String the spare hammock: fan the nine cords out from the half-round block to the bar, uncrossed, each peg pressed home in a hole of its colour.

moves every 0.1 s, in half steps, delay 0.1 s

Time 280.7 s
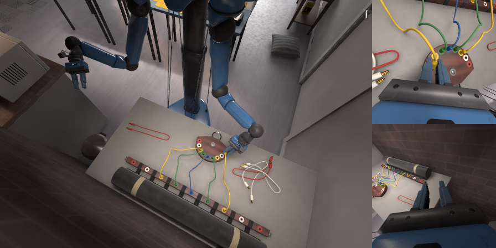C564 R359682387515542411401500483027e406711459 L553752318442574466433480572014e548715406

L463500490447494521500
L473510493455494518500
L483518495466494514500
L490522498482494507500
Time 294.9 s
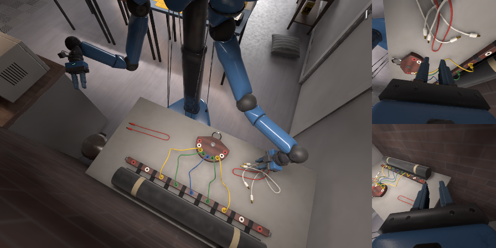C564 R359682387515542411401500483027e406711459 L592735298461592500485494401026e573687366

R500508500e500510500 L499508502e499512502
R500526500e500526500 L499524502e499528502
R500540500e502540501 L500540500e500538500
R500548500e504544502 L501550498e500542500
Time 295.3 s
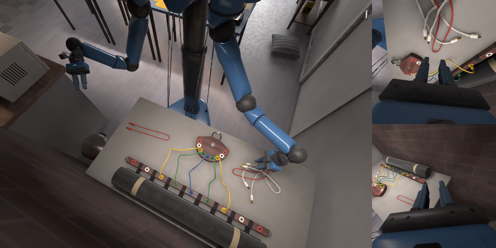C564 R359685387515542411401500483027e406713459 L592738299462592500485494401026e573690366

R500550500e506544502 L501550498e500542500
R500544500e502542501 L500544500e500542500
R500538500e498540499 L499538502e500542500
R499530502e493538497 L499528502e500542500
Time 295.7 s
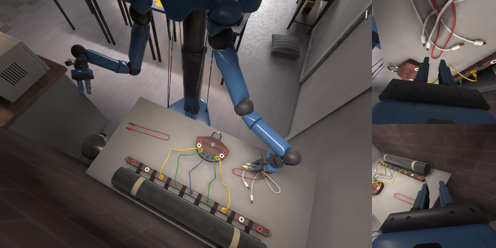C564 R359695387515542411401500483027e407723459 L592749298462592500485494401026e573699366

Re493524497 L500514500e500526500
hold
L500498500
R502502501
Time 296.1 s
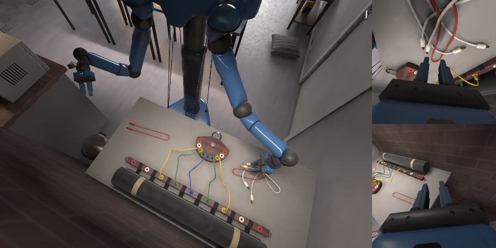C564 R359699387515542411401500483027e406728459 L592752298462592500485494401026e573704366

hold
L499502502
L499524506502504501500
L496550514504506502500
